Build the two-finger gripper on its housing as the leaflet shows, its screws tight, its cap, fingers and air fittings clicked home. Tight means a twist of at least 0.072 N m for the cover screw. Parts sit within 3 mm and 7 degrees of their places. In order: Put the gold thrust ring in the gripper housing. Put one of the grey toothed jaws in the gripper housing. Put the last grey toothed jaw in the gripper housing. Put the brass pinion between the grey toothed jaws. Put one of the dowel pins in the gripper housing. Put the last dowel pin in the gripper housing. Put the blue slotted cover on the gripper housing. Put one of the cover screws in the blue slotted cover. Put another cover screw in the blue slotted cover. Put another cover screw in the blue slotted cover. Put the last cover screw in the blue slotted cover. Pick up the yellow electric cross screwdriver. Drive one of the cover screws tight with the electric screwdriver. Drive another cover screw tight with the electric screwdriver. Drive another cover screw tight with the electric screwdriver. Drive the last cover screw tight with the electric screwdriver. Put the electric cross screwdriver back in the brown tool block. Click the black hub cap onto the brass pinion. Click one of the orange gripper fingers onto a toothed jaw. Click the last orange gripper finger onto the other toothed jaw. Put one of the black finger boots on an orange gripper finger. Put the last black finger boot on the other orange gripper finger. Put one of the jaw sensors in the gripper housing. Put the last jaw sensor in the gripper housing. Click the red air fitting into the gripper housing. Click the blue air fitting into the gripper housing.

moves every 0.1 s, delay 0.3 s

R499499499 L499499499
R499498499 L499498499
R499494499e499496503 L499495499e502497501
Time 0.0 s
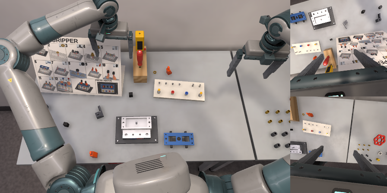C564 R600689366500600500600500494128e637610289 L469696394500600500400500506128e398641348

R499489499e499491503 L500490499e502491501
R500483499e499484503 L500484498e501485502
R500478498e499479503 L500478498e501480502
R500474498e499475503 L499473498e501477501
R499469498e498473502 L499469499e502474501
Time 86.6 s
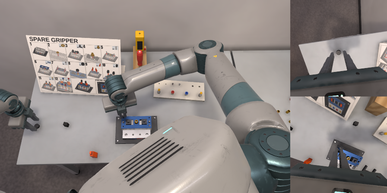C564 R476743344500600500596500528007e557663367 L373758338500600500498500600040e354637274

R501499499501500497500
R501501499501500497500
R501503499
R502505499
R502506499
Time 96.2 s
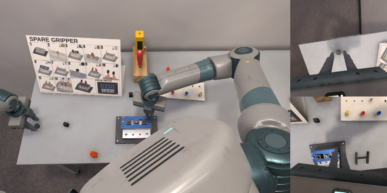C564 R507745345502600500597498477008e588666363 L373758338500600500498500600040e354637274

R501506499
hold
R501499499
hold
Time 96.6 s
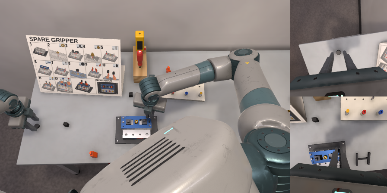C564 R507748345502600500597498477008e588668362 L373758338500600500498500600040e354637274

hold
hold
hold
hold
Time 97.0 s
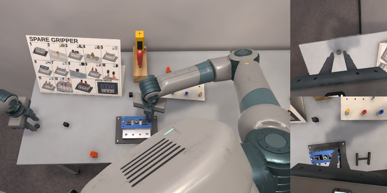C564 R507748345502600500597498477008e588668362 L373758338500600500498500600040e354637274

R501499500500500500510
R501499500500500500507
hold
R501496499
R502491499
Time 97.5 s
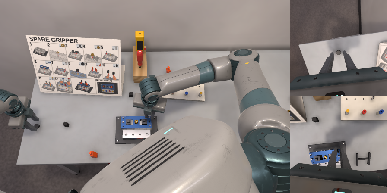C564 R507748345502600500597498477018e588668362 L373758338500600500498500600040e354637274

R508488507
R517487519
R528492533
R536499542
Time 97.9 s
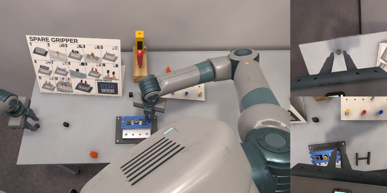C564 R507747345502600500597498477015e588667362 L373758338500600500498500600040e354637274

R540505546
R541508548500500501500e536482494
R541509548
R541511548
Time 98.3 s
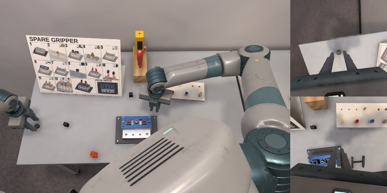C564 R513744353502600500597498477015e597662362 L373758338500600500498500600040e354637274

R540512547
R539512546
R536512543501500501500
R533511538501500501507
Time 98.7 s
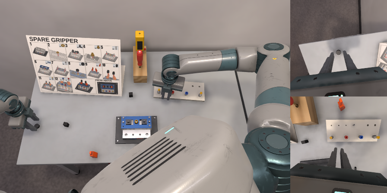C564 R528747372501600499597499477015e609657360 L373758338500600500498500600040e354637274

R527510531e507496498
R522508524
R514505516
hold
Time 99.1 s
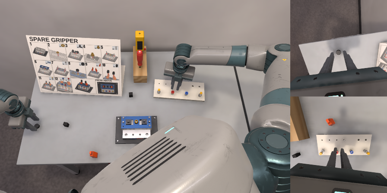C564 R541752387500600499597500477022e615655357 L373758338500600500498500600040e354637274

hold
hold
R501499499
hold
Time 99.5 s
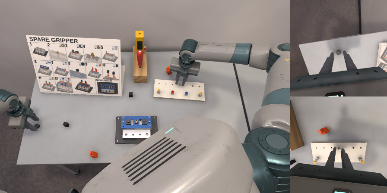C564 R546754394500600499597500477022e617654357 L373758338500600500498500600040e354637274

R501503499
R500509499
R500512498
R500512498
R500507499
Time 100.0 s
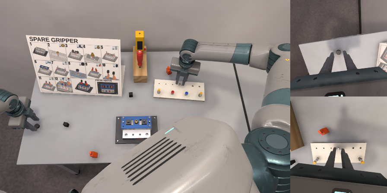C564 R547754394500600500597500477022e617654357 L373758338500600500498500600040e354637274

R500503499
hold
R500500499501501500479
hold
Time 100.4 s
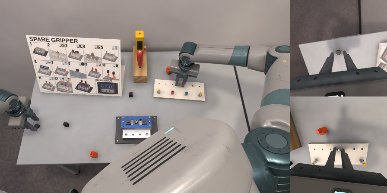C564 R547758394500600500597500477022e615656357 L373758338500600500498500600040e354637274

R500499499500500500500
hold
hold
hold
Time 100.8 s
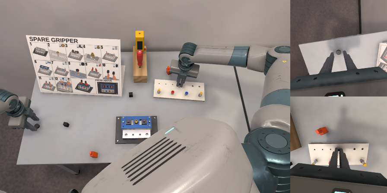C564 R547759394500600500597500476008e615657357 L373758338500600500498500600040e354637274

hold
R501490499
R499480498
R490470490
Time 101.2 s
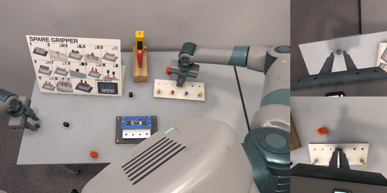C564 R546759394500600500597500477008e615657357 L373758338500600500498500600040e354637274

R478467480
R467469469e488493509
R459473463e482497511
R455478460500502500500e475501513
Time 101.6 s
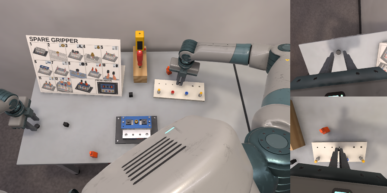C564 R545752392500600500597500477008e617654357 L373758338500600500498500600040e354637274

R454481458499505500500
R453483458499507500500
R453484458499508500500
R453487457500508500500
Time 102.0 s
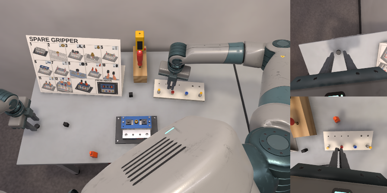C564 R533744382500600501597500476008e612653360 L373758338500600500498500600040e354637274

R453488457500508500500e456512510
R452490457500508500500e453513509
R452491458500508500500e449514507
R452494457500508501500e447517504
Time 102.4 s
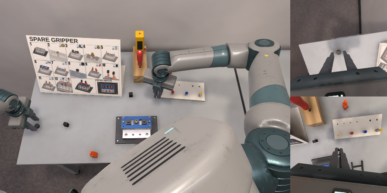C564 R514738366500600500594500466008e600657364 L373758338500600500498500600040e354637274

R453495457500508501500
R453499457499506501500
R455502459499505500500
R460508464
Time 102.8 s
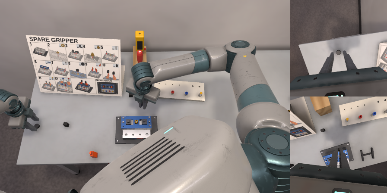C564 R497735351500600500590500457008e583662366 L373758338500600500498500600040e354637274

R466513469
R477518478e472514491
R486519486501500501500
R495514493
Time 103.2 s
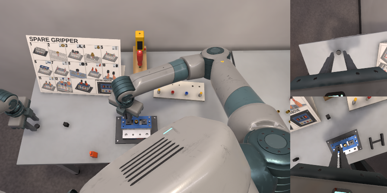C564 R483736339500600500588499452008e564669365 L373758338500600500498500600040e354637274

R499507497
hold
hold
R501499499
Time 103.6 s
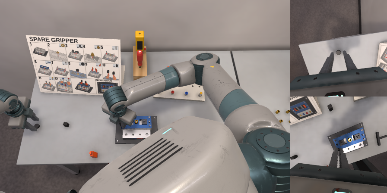C564 R477743333500600500588500452008e556673362 L373758338500600500498500600040e354637274

hold
R501501499498500498500
R502503499497500496500
R502505499
R501505500
R501506499
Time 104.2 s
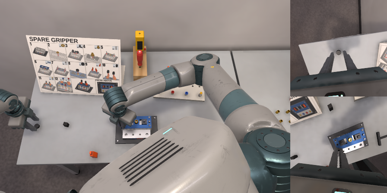C564 R476743333500600500588500452008e556674361 L373758338500600500498500600040e354637274

R501506499
R501506499
R501506499
R501506500
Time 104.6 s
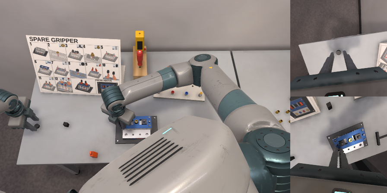C564 R477745333504600497588496452008e555674361 L373758338500600500498500600040e354637274

R501506499
R501499499
hold
hold
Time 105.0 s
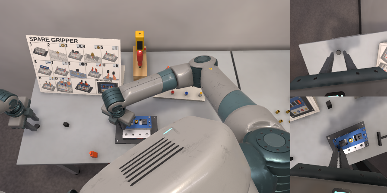C564 R477748333504600497588495452008e555675360 L373758338500600500498500600040e354637274

hold
hold
hold
R501499500500500500510
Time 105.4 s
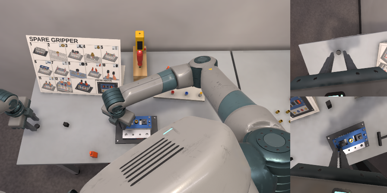C564 R477748333504600498588496452008e555675360 L373758338500600500498500600040e354637274

hold
hold
R501496499
R501492499
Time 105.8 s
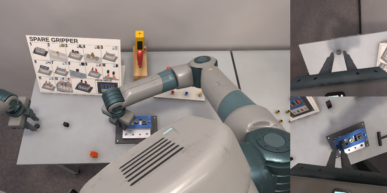C564 R477748333504600498588496452018e555676360 L373758338500600500498500600040e354637274

R503484507500503500500
R505475520500507500500
R508469536500511500500
R510466547501515501500
R512466554501517501500e520474515
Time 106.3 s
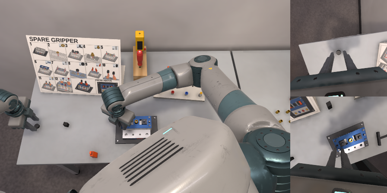C564 R476746333504600498587496451018e555675361 L373758338500600500498500600040e354637274

R512466556501517501507e519473514
R512466558501517500500e516473513
R512467558500517500508e514475511
R512468558500518500500e512477510
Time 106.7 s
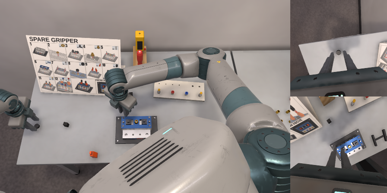C564 R479735348503600498578496438018e561668365 L373758338500600500498500600040e354637274

R512469559501518501505e510477509
R512470559502517501500
R512470559502517501505
R512471560501517500500
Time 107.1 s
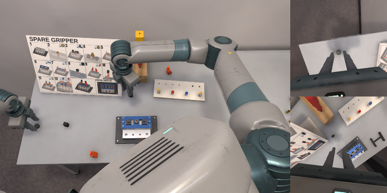C564 R483723368502600497564496423028e567659369 L373758338500600500498500600040e354637274

R512472560501517500504
R513473561501517500500
R513475561502518500505
R513477561502518500500e487477506
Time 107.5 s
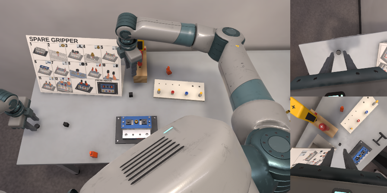C564 R486713389501600498547498412038e569651372 L373758338500600500498500600040e354637274

R513480561502517500504
R512484558502516500500
R511490553502514500509
R509500542502512500500
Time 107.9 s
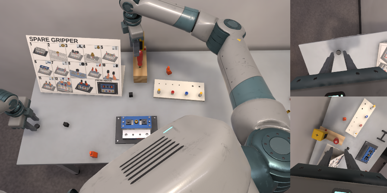C564 R490706408501600498529498404047e567644374 L373758338500600500498500600040e354637274

R508509530502510500500
R505512517
R504508507502503500500
R502503502
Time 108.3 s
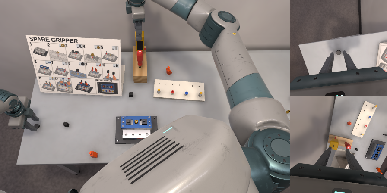C564 R493701428500600498511498401060e559638375 L373758338500600500498500600040e354637274

hold
hold
R501501498
R502512498
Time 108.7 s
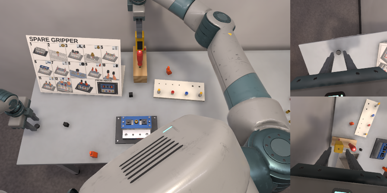C564 R495704434500600500504500400060e557639375 L373758338500600500498500600040e354637274

R503524498
R503537499
R502542500500501501500e490518494
R502542499
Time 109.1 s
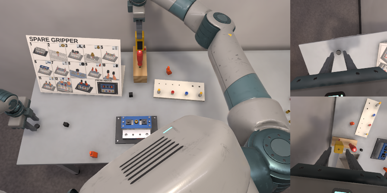C564 R495706434500600500504500400060e557639375 L373758338500600500498500600040e354637274

R501537499
R501529498
R501521499
R502512498
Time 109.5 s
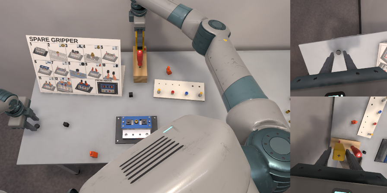C564 R495719434500600500503500400060e555646373 L373758338500600500498500600040e354637274

R502505499
hold
hold
R501499499501500500460
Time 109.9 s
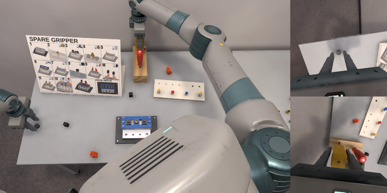C564 R495728434499600500503500400060e553650372 L373758338500600500498500600040e354637274

R501499499500500500460
R502499498500500500460
R502499499500500500490
R502499498500500500490
R502499499500500500490
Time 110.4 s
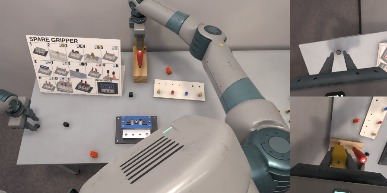C564 R495728434499600500503500400042e553650372 L373758338500600500498500600040e354637274

hold
hold
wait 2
R502483499
R502466499
